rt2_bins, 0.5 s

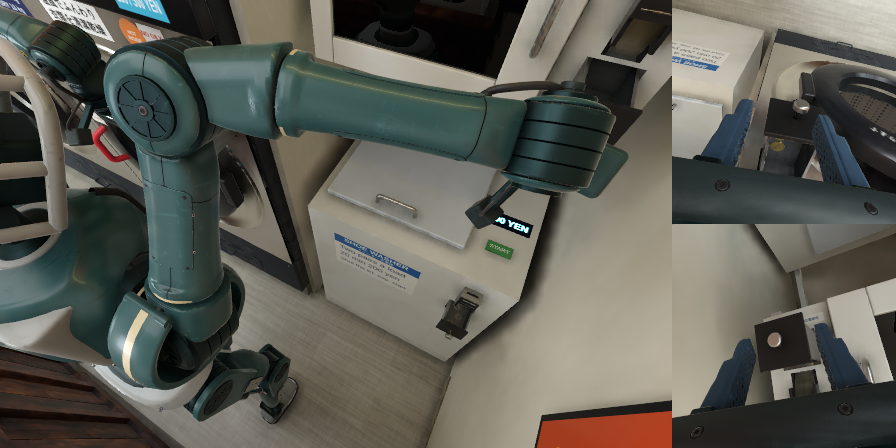R 427 -555 1391, 73 -16 -66, 21 98 -1, 54. L 277 67 1258, 16 0 -99, 1 100 0, 54. Camera 42 -480 1719, 44 29 -85, 49 -87 -5

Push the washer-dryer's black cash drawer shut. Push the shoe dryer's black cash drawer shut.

0 154 106 116 124 90 119 131 126 147 93 130 121 128 130
